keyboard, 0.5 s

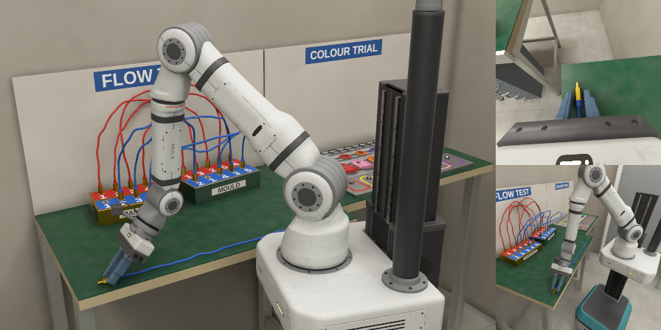R -339 717 1175, -58 74 -33, -49 1 87, 21. Base. Camera 1532, -1 35 94, 100 2 0

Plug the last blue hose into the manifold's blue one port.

> x21
